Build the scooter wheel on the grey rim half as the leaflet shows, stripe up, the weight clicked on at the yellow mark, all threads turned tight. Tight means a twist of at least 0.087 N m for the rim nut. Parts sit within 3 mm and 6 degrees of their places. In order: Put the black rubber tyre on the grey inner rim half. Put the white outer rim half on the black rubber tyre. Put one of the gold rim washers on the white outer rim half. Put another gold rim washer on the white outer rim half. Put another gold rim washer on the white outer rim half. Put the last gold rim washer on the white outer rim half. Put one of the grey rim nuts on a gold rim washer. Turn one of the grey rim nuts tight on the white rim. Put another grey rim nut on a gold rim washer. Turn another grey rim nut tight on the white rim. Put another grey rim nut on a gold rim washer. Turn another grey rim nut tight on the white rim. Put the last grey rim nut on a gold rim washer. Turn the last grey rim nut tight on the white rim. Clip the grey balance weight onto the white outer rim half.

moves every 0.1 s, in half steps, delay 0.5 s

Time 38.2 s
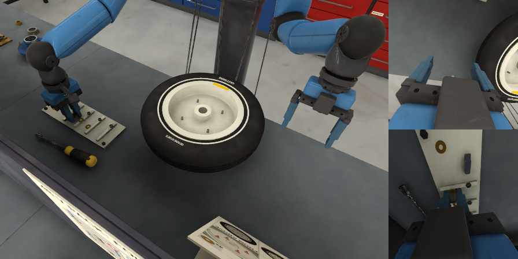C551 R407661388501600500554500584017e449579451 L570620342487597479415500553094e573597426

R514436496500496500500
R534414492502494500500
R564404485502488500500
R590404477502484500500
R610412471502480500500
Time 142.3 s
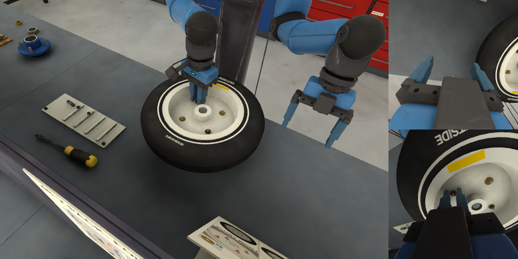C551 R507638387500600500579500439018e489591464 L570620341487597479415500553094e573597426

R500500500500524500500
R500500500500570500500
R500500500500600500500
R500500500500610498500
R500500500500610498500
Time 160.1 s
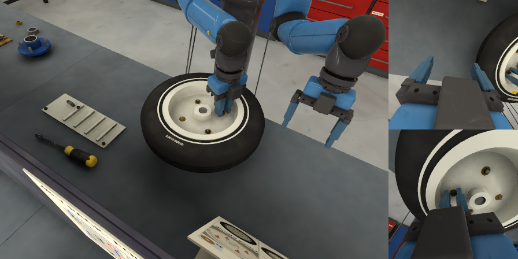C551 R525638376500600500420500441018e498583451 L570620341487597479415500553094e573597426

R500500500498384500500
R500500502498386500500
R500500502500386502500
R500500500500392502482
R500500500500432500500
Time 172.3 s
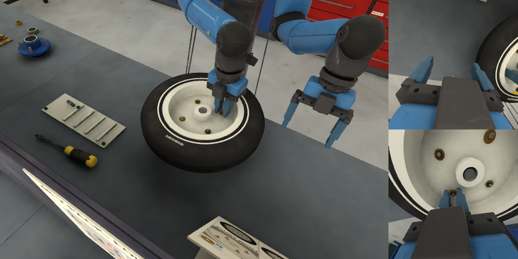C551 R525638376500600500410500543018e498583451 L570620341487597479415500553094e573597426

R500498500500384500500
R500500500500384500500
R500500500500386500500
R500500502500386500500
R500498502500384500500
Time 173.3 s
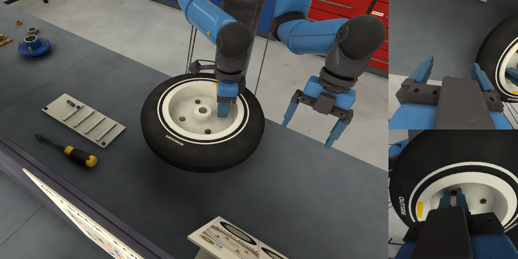C551 R525638376500600500516500401018e498583451 L570620341487597479415500553094e573597426

hold
hold
R500498500500500500500
hold
R500498500500508500500
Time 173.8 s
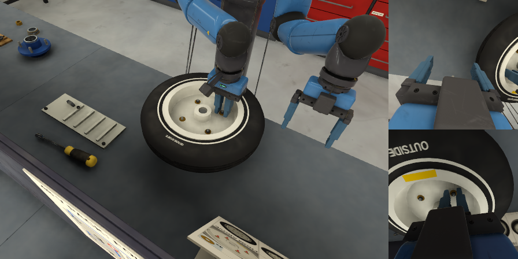C551 R525638376500600500590500456018e498583451 L570620341487597479415500553094e573597426

R500498500500548500500
R500498500500592500500
R500498500500612500500
R500498500500614500500
R500498500500614500500
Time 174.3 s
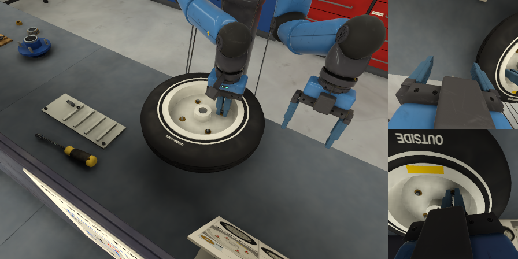C551 R525638376500600500593500464009e498583451 L570620341487597479415500553094e573597426

R498498500500616500500
R498498500500616500500
R500498500500614500500
R500498500500614500500
R500498502500616500500
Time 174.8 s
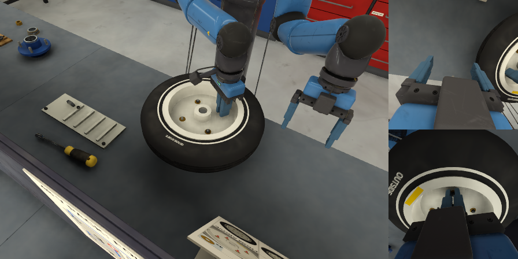C551 R525638376500600500521500402009e498583451 L570620341487597479415500553094e573597426

R500498502500616500500
R500498502500616498500
R500498502500614498500
R500498500500614500500
R500498500500616500500
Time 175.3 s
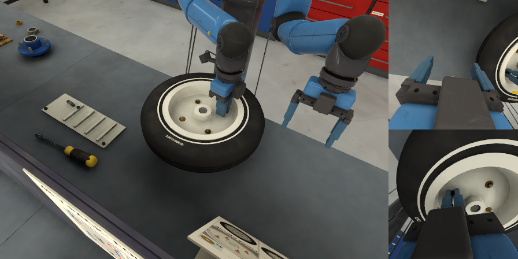C551 R525638376500600500423500436009e498583451 L570620341487597479415500553094e573597426

R500498500500616500500
R500498502500614500500
R500498502500614500500
R500498502500616498500
R500498500500616498500
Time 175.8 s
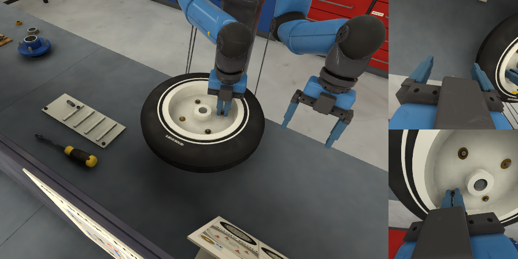C551 R525638376500600500404500529009e498583451 L570620341487597479415500553094e573597426

R500498500500614500500
R500498500500614500500
R500498500500614500500
R500498500500608500500
R500498500500568500500
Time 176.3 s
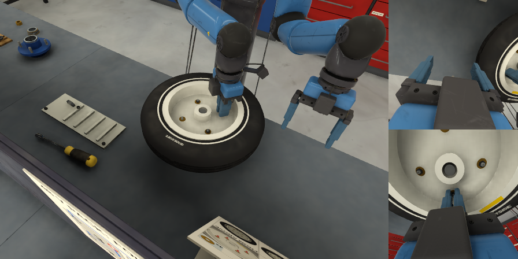C551 R525638376500600500492500600009e498583451 L570620341487597479415500553094e573597426

hold
R500498500500504500500
hold
hold
hold
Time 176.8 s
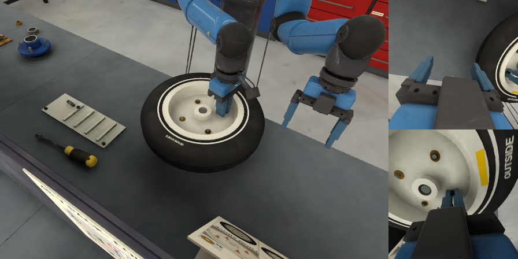C551 R525638376500600500576500566009e498583451 L570620341487597479415500553094e573597426

hold
R500496500
hold
hold
R500496500500500500510
R500496500500500500509
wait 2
R500500502500474500500
R500500502500428500500
R500500502500396500500
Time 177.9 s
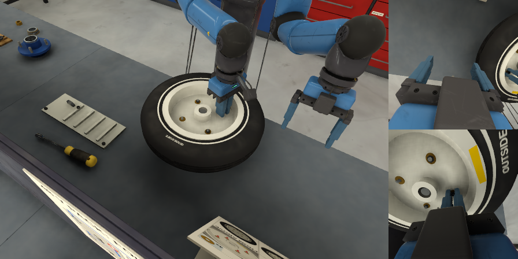C551 R525638376500600500577500564009e498583451 L570620341487597479415500553094e573597426

R500500500500386500500
R500500500500384500500
R500500500500386500500
R500500502500386500500
R500500500500384500500
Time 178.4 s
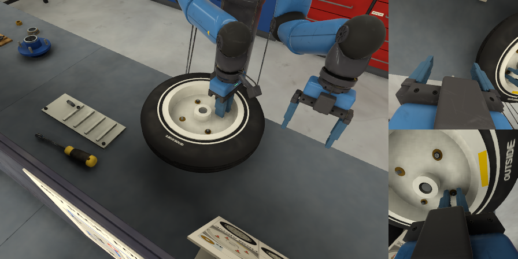C551 R525638376500600500558500581018e498583451 L570620341487597479415500553094e573597426

R500498500500384500500
R500498500500386500500
R500500502500386500500
R500500502500384500500
R500500500500384500500
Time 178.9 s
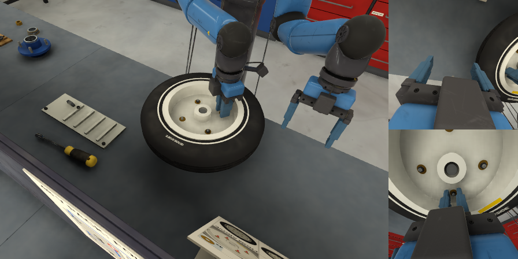C551 R525638376500600500446500584018e498583451 L570620341487597479415500553094e573597426

R500500500500386500500
R500498500500386500500
R500498500500384500500
R500500500498384500500
R500500500498384500500
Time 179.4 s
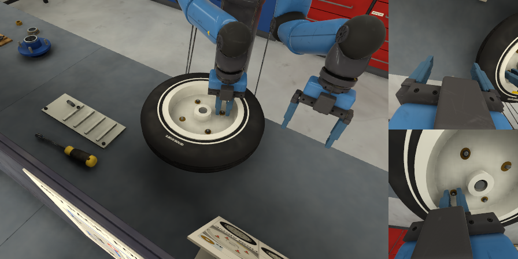C551 R525638376500600500400500501018e498583451 L570620341487597479415500553094e573597426

R500500500500384502500
R500498500500386502500
R500498502500386500500
R500500502500386500500
R498500500500386500500
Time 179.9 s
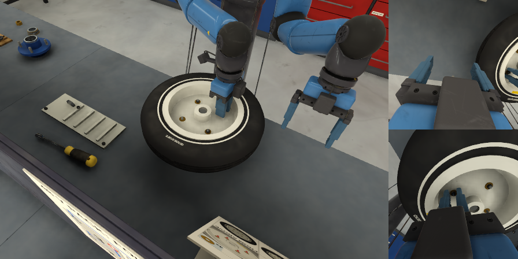C551 R525638376500600500453500412018e498583451 L570620341487597479415500553094e573597426

R500500500500384500500
R500500500500410500482
R500500500500458500500
R500498500500490500500
hold
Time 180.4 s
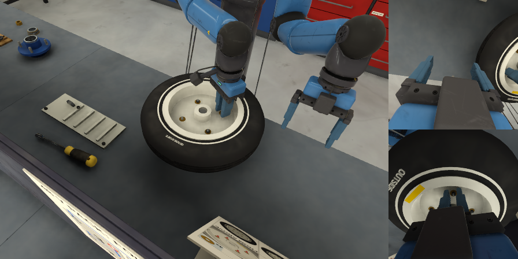C551 R525638376500600500556500417018e498583451 L570620341487597479415500553094e573597426

hold
hold
R500500500500524500500
R500500500500570500500
R500500500500600500500
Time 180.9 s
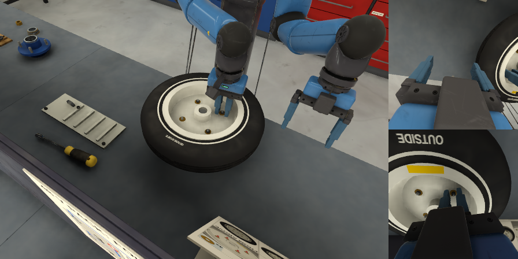C551 R525638376500600500594500466018e498583451 L570620341487597479415500553094e573597426

R500500500500610500500
R500500500500612500500
R500500500500610500500
R500500500500610500500
R500500500500612500500
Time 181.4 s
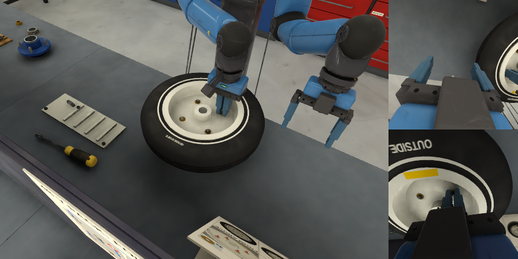C551 R525638376500600500577500436009e498583451 L570620342487597479415500553094e573597426

R500500500500612500500
R500500500500610500500
R500500500500610500500
R500500502500610500500
R500500502500612500500
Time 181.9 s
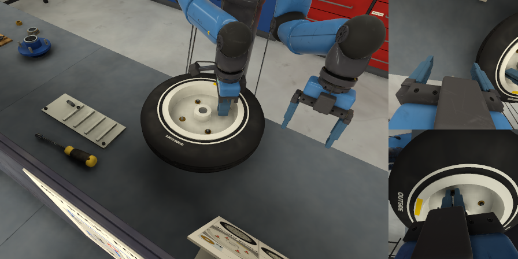C551 R525638376500600500493500400009e498583451 L570620341487597479415500553094e573597426

R500500502500612500500
R500500502500610500500
R500500500500610500500
R500498500500610500500
R500498500500610500500
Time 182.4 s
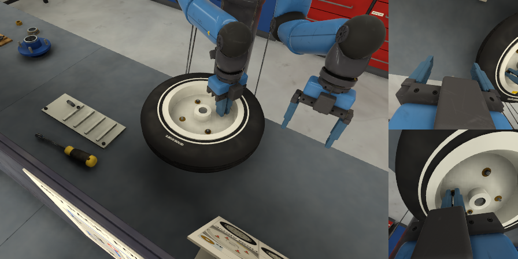C551 R525638376500600500410500456009e498583451 L570620341487597479415500553094e573597426

R500498500500612500500
R500498500500612500500
R500498500498612500500
R500498500498612500500
R500498500500588500500
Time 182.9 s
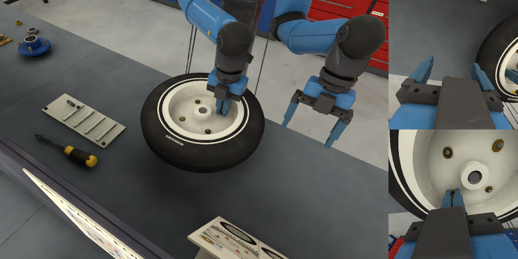C551 R525638376500600500424500564009e498583451 L570620341487597479415500553094e573597426

R500498502500542500500
hold
R500498500500502500500
hold
hold
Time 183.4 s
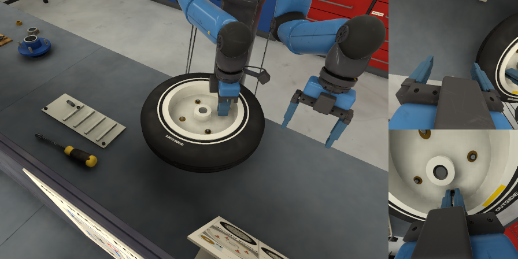C551 R525638376500600500507500600010e498583451 L570620341487597479415500553094e573597426

R500500500500500500510
R500500500500500500508
hold
hold
R500490502
R498472502
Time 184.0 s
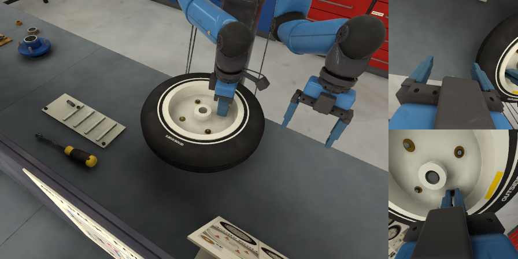C551 R525638376500600500526500597010e498583451 L570620341487597479415500553094e573597426

R486456504500496500500
R464444508500490500500
R434452513500480500500
R402476519500470500500
R382494523500464500500
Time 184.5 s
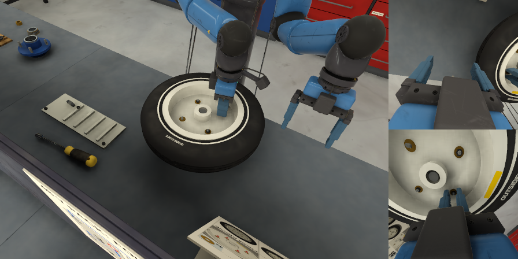C551 R525636376500600500526500597018e498583451 L570620341487597479415500553094e573597426

R374500525500462500500
R374502525500462500500
R374502525500460502500
R374500525500460502503
R372500525502462502500
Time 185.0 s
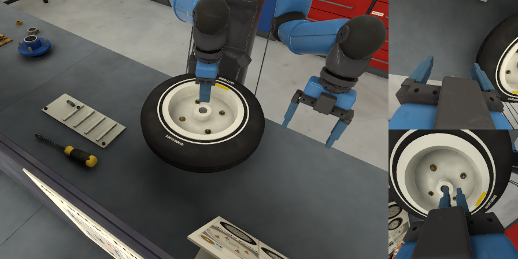C551 R505626380500600499505501600018e489587456 L570620341487597479415500553094e573597426

R372502525502462502500
R372504525500460502500
R372516525500460502500
R372536523500462502500
R372560523502462502500
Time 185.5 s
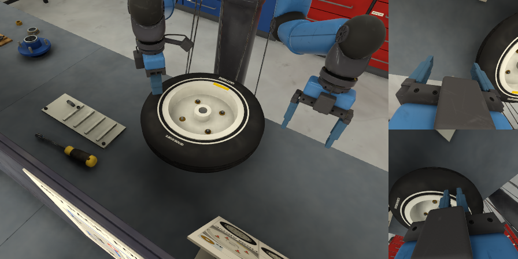C551 R471626386501600499468501595018e477591463 L570620341487597479415500553094e573597426

R372580525502460502500
R376586523500462502500
R384586523498464502500
R406574519500472502500
R438552513500480502500
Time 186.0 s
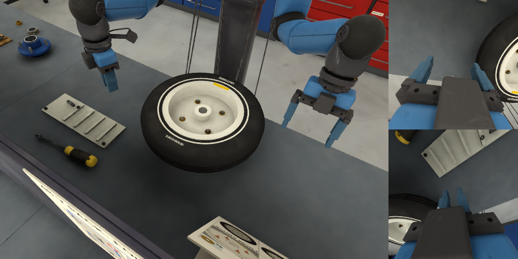C551 R439631392501600499439501579021e469591465 L570620342487597479415500553094e573597426

R466528506
R488510502500496502500
R498500500
hold
hold
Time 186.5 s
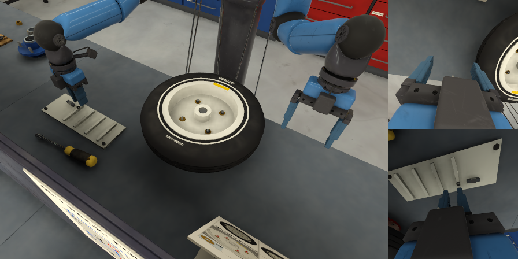C551 R409654398501600500417501555021e455587463 L570620341487597479415500553094e573597426

hold
hold
R498502500
hold
R500500500
hold
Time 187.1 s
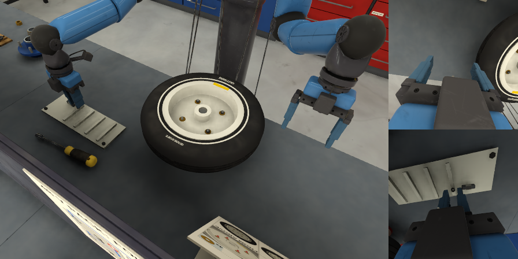C551 R408655399500600500416500554021e455587462 L570620341487597479415500553094e573597426

hold
R500504500
R500508500
R500512498
R502514498498502500500
R502512498
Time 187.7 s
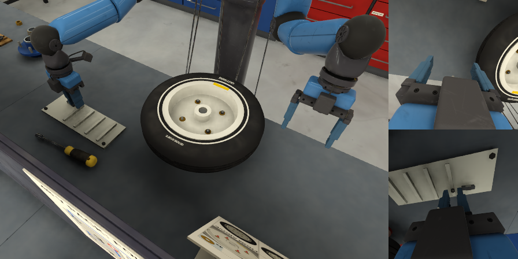C551 R407655399500600500416500554021e454586462 L570620341487597479415500553094e573597426

R500508500
R500504500
hold
hold
R500498500500500500479
